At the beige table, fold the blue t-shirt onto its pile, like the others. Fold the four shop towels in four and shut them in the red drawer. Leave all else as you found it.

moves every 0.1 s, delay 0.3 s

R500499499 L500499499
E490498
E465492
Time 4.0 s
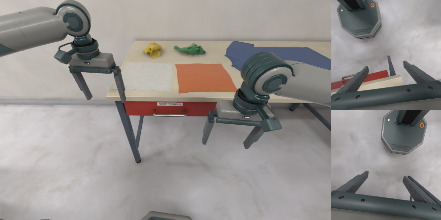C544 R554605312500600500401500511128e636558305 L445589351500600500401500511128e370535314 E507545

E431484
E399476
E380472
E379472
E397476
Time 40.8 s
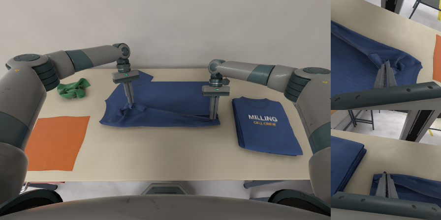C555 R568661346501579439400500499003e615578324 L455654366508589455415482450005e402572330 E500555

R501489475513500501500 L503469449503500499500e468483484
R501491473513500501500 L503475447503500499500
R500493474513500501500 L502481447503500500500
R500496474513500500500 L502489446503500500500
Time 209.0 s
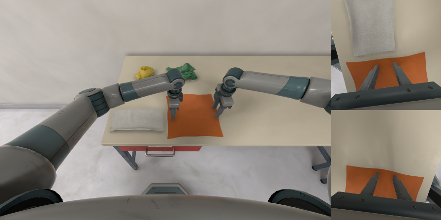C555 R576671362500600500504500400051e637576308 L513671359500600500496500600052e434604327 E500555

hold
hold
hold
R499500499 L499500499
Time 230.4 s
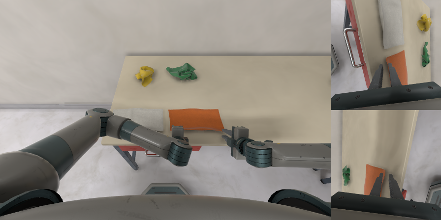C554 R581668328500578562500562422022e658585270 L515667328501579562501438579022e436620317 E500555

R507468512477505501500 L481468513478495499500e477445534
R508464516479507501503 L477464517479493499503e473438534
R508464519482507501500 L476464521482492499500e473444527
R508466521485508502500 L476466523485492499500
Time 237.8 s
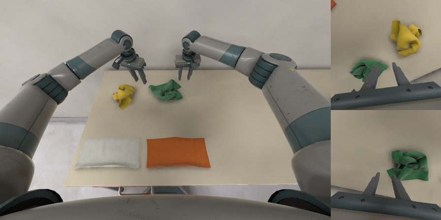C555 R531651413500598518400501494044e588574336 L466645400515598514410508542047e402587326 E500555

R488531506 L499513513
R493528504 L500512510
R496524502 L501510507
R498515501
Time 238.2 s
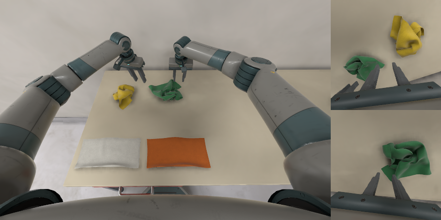C555 R524659417502598520400501505044e577578337 L465648405517597516407511534047e403588325 E500555

hold
hold
hold
R501499498
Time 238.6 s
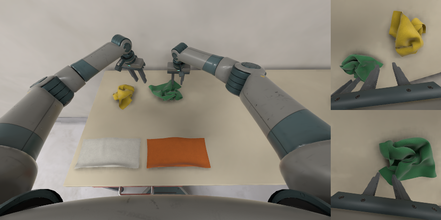C555 R522666418502598520400501506044e571582336 L465652408517597516406511533047e406590326 E500555

hold
hold
hold
hold
R502499498 L501499498
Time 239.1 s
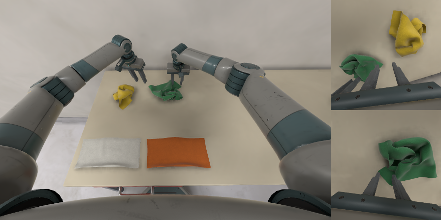C555 R522667418502598521400501506044e571583336 L465652408517597516406511533047e406590326 E500555

L502499498
hold
hold
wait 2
R500503500500501501500
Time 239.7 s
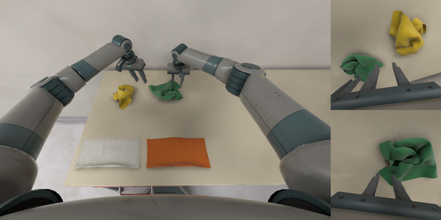C555 R523667418502598521400501506044e571583336 L465652408517597516406511533047e406590326 E500555

R499508501
R498512502
R498513502
R499509502
hold
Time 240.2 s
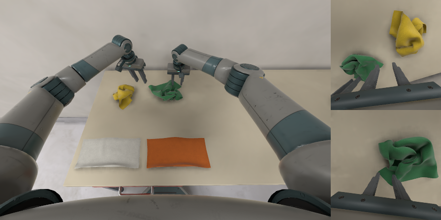C555 R522668418501598521400500506044e571583336 L465652408517597516406511533047e406590326 E500555

L501498499
hold
hold
hold
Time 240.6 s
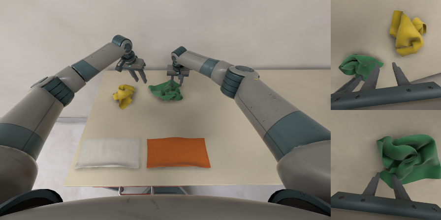C555 R522671419501598520400500507044e567585336 L466652408517597516406511533047e406590326 E500555

hold
R500500498
R500501499
R501503499
R501503499500500500494
R501503499
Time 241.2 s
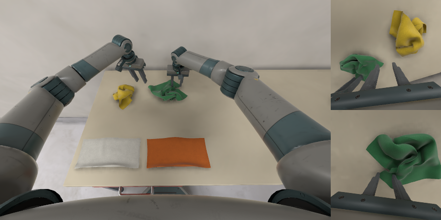C555 R522671419501598521400500507044e567585335 L466652408517597516406511533047e406590326 E500555

R501503499501500500492
hold
R501503498500500500495
hold
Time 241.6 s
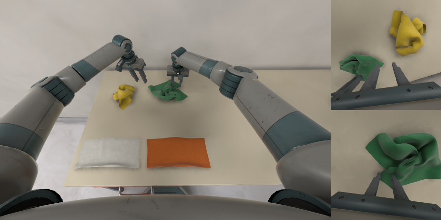C555 R522672420501598521400500507038e566586335 L466652408517597517406511533047e406590326 E500555

R502503498500500500494
hold
R502502497500501499494
hold
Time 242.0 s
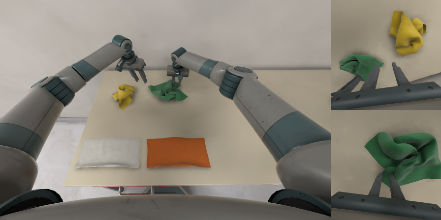C555 R522672420500598521400499506026e566586336 L466652408517597517406511533047e406590326 E500555

R502503497500500499495
hold
R503503497500500500496
hold
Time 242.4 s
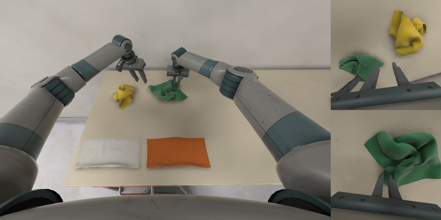C555 R522672420501598521400499507015e567586336 L466652408517597516406511533047e406590326 E500555

R503503498500500500495
hold
R502503498500500499500
hold
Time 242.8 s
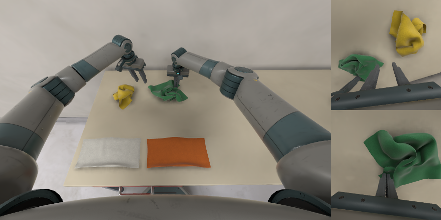C555 R522672420500598521400499507003e567586336 L466652408517597517406511533047e406590326 E500555

hold
hold
hold
hold
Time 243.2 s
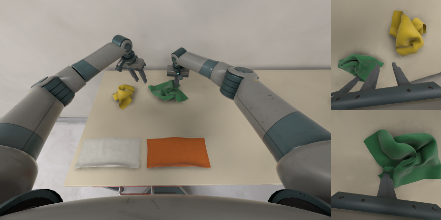C555 R522672420501598521400499507000e567586336 L466652408517597517406511533047e406590326 E500555

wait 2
R502502497
hold
R503501496
R507502494
R512502492
R515502490
R517502489
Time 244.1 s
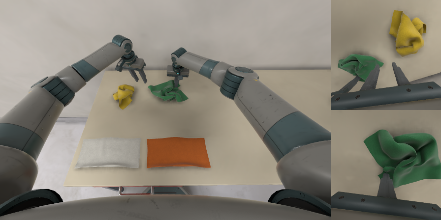C555 R522672419501598521400499507000e567586335 L466652408517597516406511533047e406590326 E500555

R518503489
R518503489
R518503489
R518503488
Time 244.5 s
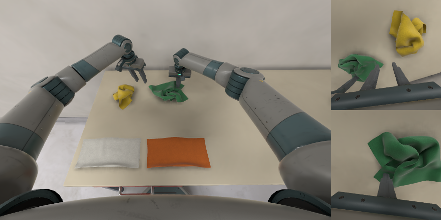C555 R525672418501598522400499507000e573587335 L466652408517597517406511533047e406590326 E500555

R518503488
R517503489
hold
hold
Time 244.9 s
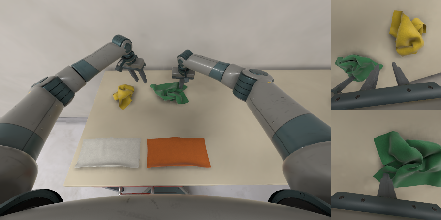C555 R530672415501598522400499507000e580587334 L466652408517597517406511533047e406590326 E500555

hold
hold
R501498498499500500510
R502496497497500500521
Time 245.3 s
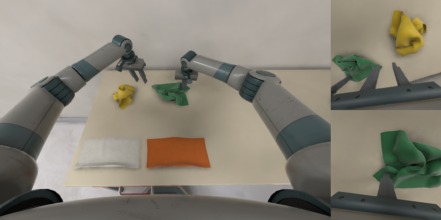C555 R533672413501598522400499507000e585588333 L466652408517597517406511533047e406590326 E500555

R502492497494500499500
R500488496491499499521
R497486495488499500500
R495487493486500500510
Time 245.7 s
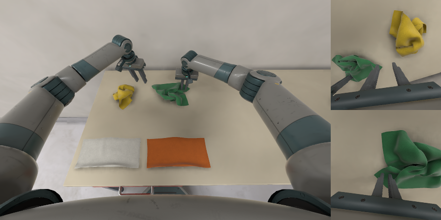C555 R534672412501598521400499507021e585587333 L466652408517597516406511533047e406590326 E500555

R493491492486500501500
R493495492489500501500
R494496494493500501500
hold
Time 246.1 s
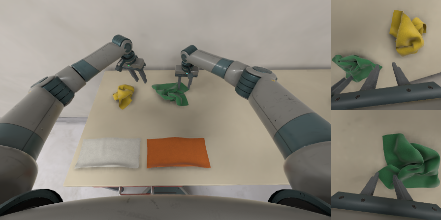C555 R534669411501600510400500506052e579585335 L466652408517597517406510533047e406590326 E500555

hold
hold
hold
hold
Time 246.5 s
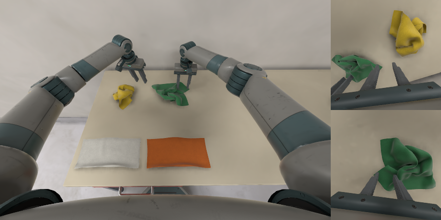C555 R532668410500600500400500506052e572583336 L466652408517597516406511533047e406590326 E500555

B505500500
B513500500
B516500500
R501502501499500500500 B511500500
hold
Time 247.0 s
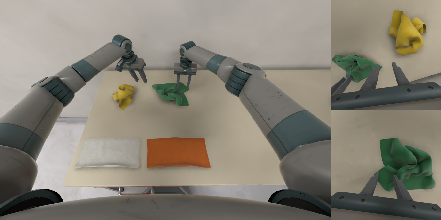C554 R531667410500600500400500506052e571583337 L466652408517597517406510533047e406590327 E500555

hold
hold
hold
hold
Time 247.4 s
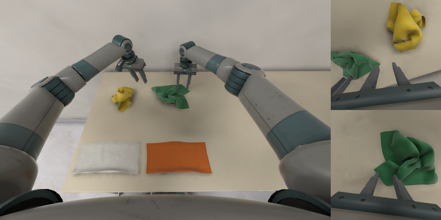C555 R531669409500600499400500506052e571583334 L466653407517597516406511533047e406590324 E500555

hold
hold
hold
hold
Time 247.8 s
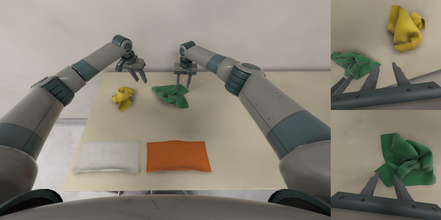C555 R532668410500600499400500506052e571583337 L466652408517597517406510533047e406590326 E500555

hold
hold
hold
hold
